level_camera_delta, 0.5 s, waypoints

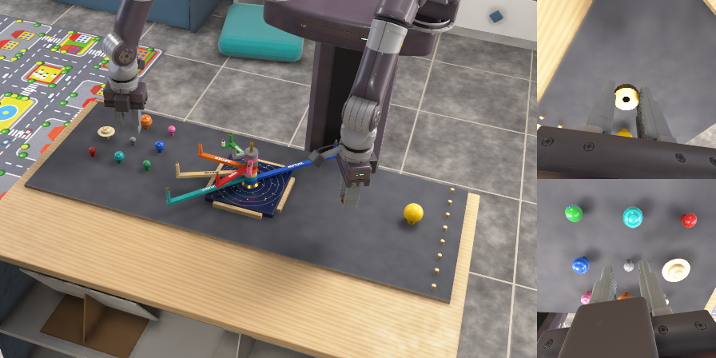R -298 1074 1379, 1 100 0, -100 1 7, 31. L 220 1028 1097, 0 100 -1, -16 1 99, 28. Base. Camera 1156, 3 67 75, 100 -5 0

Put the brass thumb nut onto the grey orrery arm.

R500500500 L351455613501498501472 B500500500
